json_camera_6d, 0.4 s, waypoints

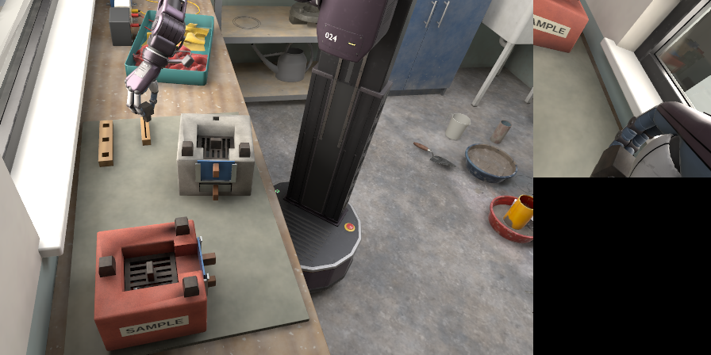R -308 -176 1039, -11 71 70, -63 49 -60, 22, tips 13 21 104, 20 55 106, 6 56 105, -8 35 47, -18 35 43. Base. Camera 815, 11 -71 -70
{"arm": {"position": [-0.308, -0.176, 1.039], "rotation": [0.771, 0.504, -0.389, -0.627, 0.492, -0.604], "gripper": 0.022, "thumb": [0.013, 0.021, 0.104], "index": [0.020, 0.055, 0.106], "middle": [0.006, 0.056, 0.105], "ring": [-0.008, 0.035, 0.047], "little": [-0.018, 0.035, 0.043]}, "base": [0.000, 0.000, 0.000]}

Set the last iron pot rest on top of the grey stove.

{"arm": {"position": [-0.240, -0.199, 1.036], "rotation": [0.928, 0.322, -0.188, -0.357, 0.626, -0.693], "gripper": 0.007, "thumb": [0.016, 0.042, 0.097], "index": [0.019, 0.044, 0.102], "middle": [0.005, 0.045, 0.101], "ring": [-0.008, 0.035, 0.047], "little": [-0.018, 0.034, 0.043]}, "base": [0.000, 0.000, 0.000]}
